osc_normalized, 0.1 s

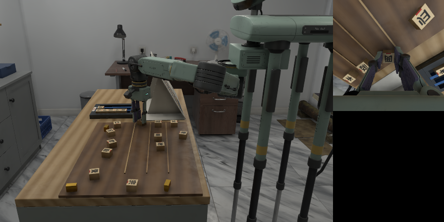R 631 56 43, 0 0 -100, 79 -61 0, 29. Base. Camera 519 1206 508, 0 -94 -35, -100 0 0

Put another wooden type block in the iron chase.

[0.000, 0.000, 0.038, 0.000, 0.000, -0.042, 0.65, 0.000, 0.000, 0.000]
